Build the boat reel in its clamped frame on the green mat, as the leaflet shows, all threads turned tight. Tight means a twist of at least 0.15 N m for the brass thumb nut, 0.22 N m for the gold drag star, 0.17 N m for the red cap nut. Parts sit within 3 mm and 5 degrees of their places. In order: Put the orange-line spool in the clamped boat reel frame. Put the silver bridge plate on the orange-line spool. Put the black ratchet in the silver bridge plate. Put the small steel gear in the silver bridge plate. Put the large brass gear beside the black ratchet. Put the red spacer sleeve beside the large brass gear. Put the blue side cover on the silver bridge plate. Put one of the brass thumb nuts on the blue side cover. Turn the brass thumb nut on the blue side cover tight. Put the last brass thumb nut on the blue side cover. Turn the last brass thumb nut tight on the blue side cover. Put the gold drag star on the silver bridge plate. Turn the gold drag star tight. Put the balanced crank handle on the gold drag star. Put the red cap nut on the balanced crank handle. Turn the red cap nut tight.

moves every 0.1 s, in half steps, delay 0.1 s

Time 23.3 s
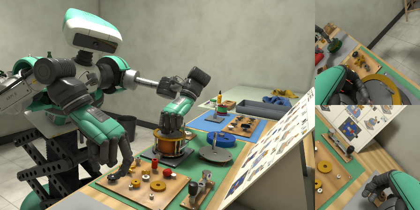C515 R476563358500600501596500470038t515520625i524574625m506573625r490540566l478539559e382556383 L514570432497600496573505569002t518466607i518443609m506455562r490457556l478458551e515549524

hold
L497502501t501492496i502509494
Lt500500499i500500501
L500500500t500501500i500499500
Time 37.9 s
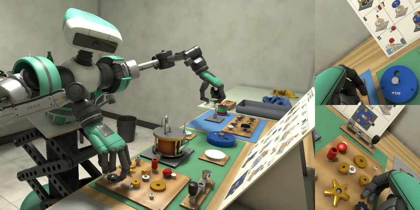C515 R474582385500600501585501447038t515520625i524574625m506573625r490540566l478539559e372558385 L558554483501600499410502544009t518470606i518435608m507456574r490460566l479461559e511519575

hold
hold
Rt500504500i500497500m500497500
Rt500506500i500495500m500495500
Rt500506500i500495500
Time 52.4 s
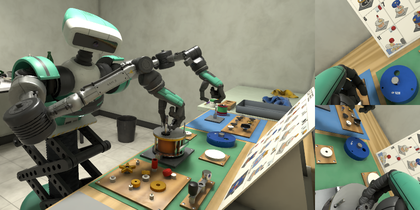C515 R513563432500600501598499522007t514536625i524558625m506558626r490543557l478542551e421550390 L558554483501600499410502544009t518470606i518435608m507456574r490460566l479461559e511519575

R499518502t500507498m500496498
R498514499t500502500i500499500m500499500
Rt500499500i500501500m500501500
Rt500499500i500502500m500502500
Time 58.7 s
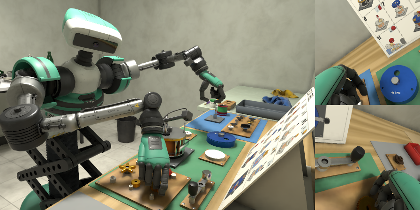C515 R504589380500600501513501401030t516516607i516578608m506544574r490540566l479539560e418554389 L558554483501600499410502544009t518470606i518435608m507456574r490460566l479461559e511519575

hold
hold
Rt500502500i500497500
Rt501505500i501495501
hold
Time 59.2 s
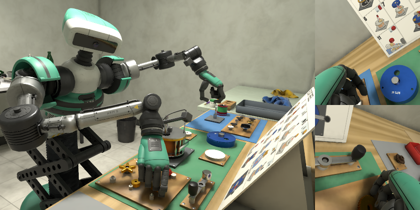C515 R504590380501600501513501401029t516517607i516577607m506544574r490540566l479539560e417554389 L558554483501600499410502544009t518470606i518435608m507456574r490460566l479461559e511519575

Rt501505500i501495501
R499506502i500495501
Rt500498500
Rt500499500i500499500m500500499r500500499
Rt500502499i500497499m500500497r500500497l500500498
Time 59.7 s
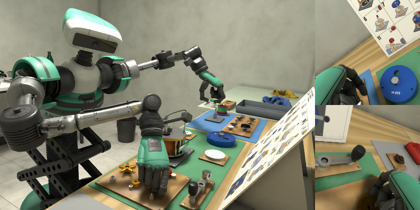C515 R504590380501600500513500401023t516520607i517572607m506544574r490540566l479539560e417554388 L558554483501600499410502544009t518470606i518435608m507456574r490460566l479461559e512519575

Rt500504499l501500497
Rt500505499i500496499m500500497r500500497
R499504502i500495500m500500497r500500497l501501497
R499498502m500500497r500500497
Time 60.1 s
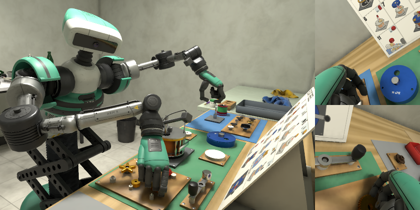C515 R504590380500600501513500401022t516521606i517572607m506544571r490540563l479539557e417555389 L558554483501600499410502544009t518470606i518435608m507456574r490460566l479461559e511519575

R499492502m500500497r500500497l500500498
R499486502i501495499m500500497r500500497l500500498
R500478500
R500474500m500500497r500501497l500501498
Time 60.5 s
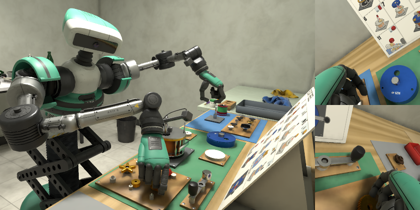C515 R504588380500600501513501401022t516521606i517571608m506544567r490540560l479540554e417554389 L558554483501600499410502544009t518470606i518435608m507456574r490460566l479461559e511519575

R500474500e503484499
R500484500t500504499m500500497l500501498
Rm500501498r499501499
hold
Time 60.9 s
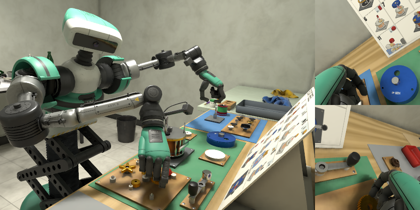C515 R504584380500600501513501401022t516521607i517571608m506544564r490541557l479541552e418551388 L558554483501600499410502544009t518470606i518435608m507456574r490460566l479461559e511519576

hold
R499480513500484500500r500501499l500501499
R502460529498466499500
R505444549498460499500
R508436569500460500500
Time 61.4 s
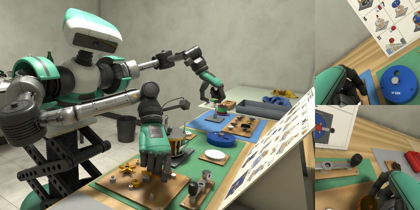C515 R504580383500600500525500403022t516521607i517571608m506545563r490542556l478542551e416550387 L558554483501600499410502544009t518470606i518435608m507456574r490460566l479461559e511519575

R509428589500458500500e516472504
R511424600500458500500e525468507
R513420606500456500500e536468514
R511424605500456500500e540470519
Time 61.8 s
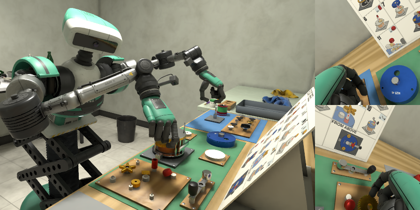C515 R506565401500600500554500416022t516521607i517571608m506545563r490542556l478542551e419545388 L558554483501600499410502544009t518470606i518435608m507456574r490460566l479461559e511519575

R509434595500458500500e535472520
R507450582502460501500
R507484556502468501500
R504510529500476500500
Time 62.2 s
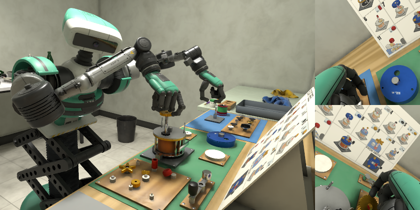C515 R509551422500600500578500437022t516521607i517571608m506545563r490542556l478542551e427539392 L558554483501600499410502544009t518470606i518435608m507456574r490460566l479461559e511519575

R502514511500486500500
R499504502
hold
hold
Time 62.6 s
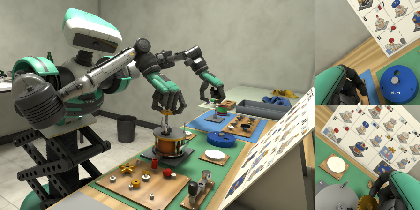C515 R510553426500600500585500447022t516521607i517571608m506545563r490542556l478542551e427541392 L558554483501600499410502544009t518470606i518435608m507456574r490460566l479461559e511519575

R499504504
R498510506497502501500
R497512501
R500508496497500501500
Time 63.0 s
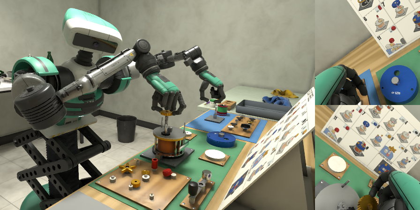C515 R509554426500600499584500446022t516521607i517571608m506545563r490542556l478542551e427541392 L558554483501600499410502544009t518470606i518435608m507456574r490460566l479461559e511519575

R501508496
R500508500
hold
hold
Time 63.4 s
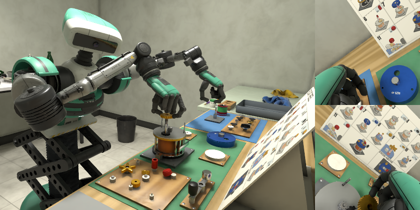C515 R509556426499600498584500446022t516521607i517571608m506545563r490542556l478542551e427542392 L558554483501600499410502544009t518470606i518435608m507456574r490460566l479461559e511519575

hold
R498504499512500492500
R498510499523500485500
R497514497526500482500
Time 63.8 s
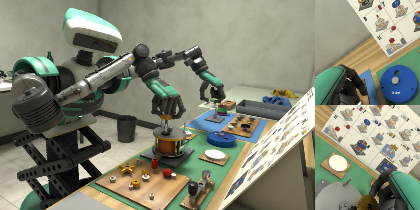C515 R509557426503600504584499446022t516521607i517571608m506545563r490542556l478542551e426543391 L558554483501600499410502544009t518470606i518435608m507456574r490460566l479461559e511519575

R497520497525500484500
R498536499517500489500e464528486
R500548500
R500544500
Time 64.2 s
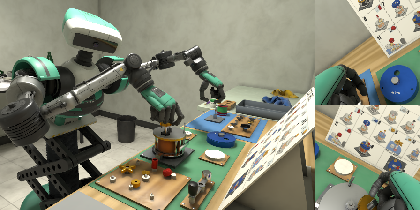C515 R510563426513598518584499446022t516521607i517571608m506545563r490542556l478542551e418550388 L558554483501600499410502544009t518470606i518435608m507456574r490460566l479461559e511519575

R500532500t501503499i500496498
R500518500t500501500i500499500
Rt500499500i500501500
Rt499498500i500501500
